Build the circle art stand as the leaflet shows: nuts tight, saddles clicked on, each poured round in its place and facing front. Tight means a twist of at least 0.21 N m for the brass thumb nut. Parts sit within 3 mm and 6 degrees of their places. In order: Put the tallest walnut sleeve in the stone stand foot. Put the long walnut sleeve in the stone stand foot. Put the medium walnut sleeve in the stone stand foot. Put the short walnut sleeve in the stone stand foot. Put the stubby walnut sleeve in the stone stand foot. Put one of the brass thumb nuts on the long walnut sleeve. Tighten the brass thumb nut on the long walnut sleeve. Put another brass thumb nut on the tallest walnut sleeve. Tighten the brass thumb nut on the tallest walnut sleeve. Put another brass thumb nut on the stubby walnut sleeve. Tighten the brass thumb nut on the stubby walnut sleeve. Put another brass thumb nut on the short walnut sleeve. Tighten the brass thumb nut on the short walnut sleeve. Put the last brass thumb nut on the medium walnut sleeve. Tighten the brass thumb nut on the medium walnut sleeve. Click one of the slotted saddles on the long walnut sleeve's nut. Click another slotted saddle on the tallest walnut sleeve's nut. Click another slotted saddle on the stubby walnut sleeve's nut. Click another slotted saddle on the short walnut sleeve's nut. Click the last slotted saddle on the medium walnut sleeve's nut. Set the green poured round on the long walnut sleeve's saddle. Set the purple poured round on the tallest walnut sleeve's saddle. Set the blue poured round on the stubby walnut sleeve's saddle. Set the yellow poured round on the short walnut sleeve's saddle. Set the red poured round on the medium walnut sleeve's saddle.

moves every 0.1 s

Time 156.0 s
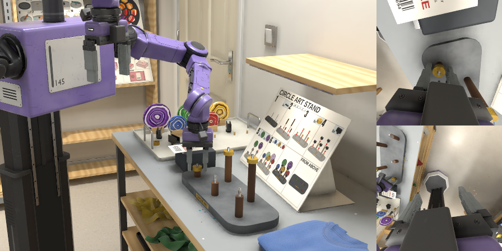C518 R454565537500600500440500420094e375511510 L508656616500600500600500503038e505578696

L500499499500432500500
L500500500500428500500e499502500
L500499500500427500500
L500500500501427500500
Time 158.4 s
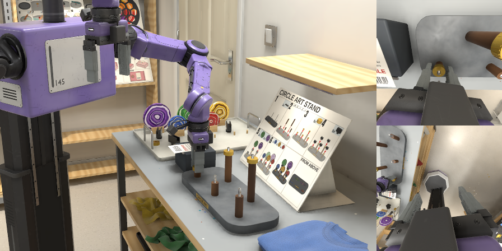C518 R454565537500600500440500420094e375511510 L509656616500600500530500405038e506577696

L500500500500462500500
L500500500
hold
L500500500500499500492
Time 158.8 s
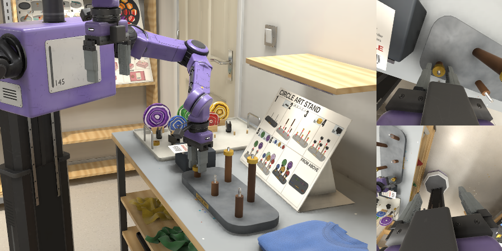C518 R454565537500600500440500420094e375511510 L509656616500600500560500420038e506577696

hold
hold
L500500500500500500492
hold
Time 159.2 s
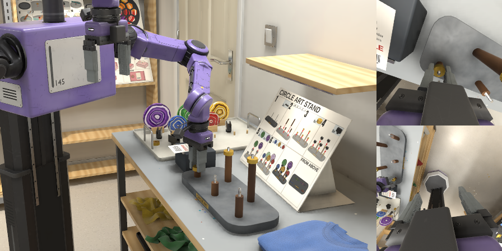C518 R454565537500600500440500420094e375511510 L509656616500600500560500420028e506577696

hold
L500500500500513500500
L500500500500535500492e499502501
L500500500500556500500
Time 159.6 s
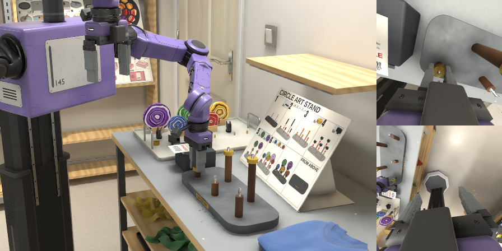C518 R454565537500600500440500420094e375511510 L509656616500600500542500409027e506577696

L500500500500568500500
L500500500500572500500e499502501
L500500500500573500500
L500500500500572500500
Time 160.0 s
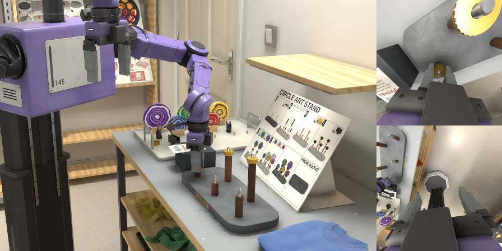C518 R454565537500600500440500420094e375511510 L509656615500600500472500404027e506577696

L500500500500572500500e499502501
L500500501500572501500
L500500501500573501500
L500500501500573501500
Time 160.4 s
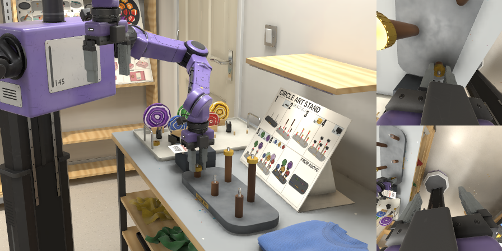C518 R454565537500600500440500420094e375511510 L508656615500600500406500466027e506578696

L500500501500573500500e499501501
L500500501500573500500
L500500501500573500500
L501500501500573500500e500500500
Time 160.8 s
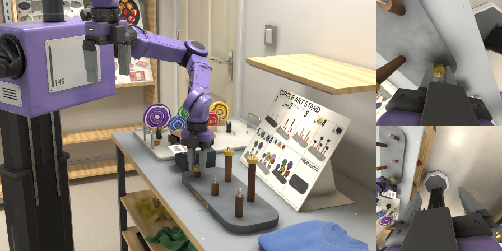C518 R454565537500600500440500420094e375511510 L508656615500600500412500547027e506578696

L501500501500572500500
L501500501500572500500e499502501
L501500501500572500500
L501500501500573500500
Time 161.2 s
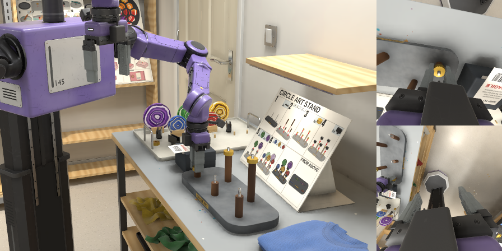C518 R454565537500600500440500420094e375511510 L508656615500600500476500597027e506578696

L501500501500573500500e499501501
L501500500500573500500
L501500500500572500500
L501500500500572500500e500500500
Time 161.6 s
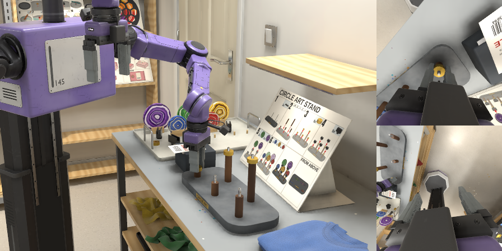C518 R454565537500600500440500420094e375511510 L508656616500600500556500583027e506578696

L501500500500573500500
L501500500500573500500e499503500
L501500500500573500500
L501500500500560500500
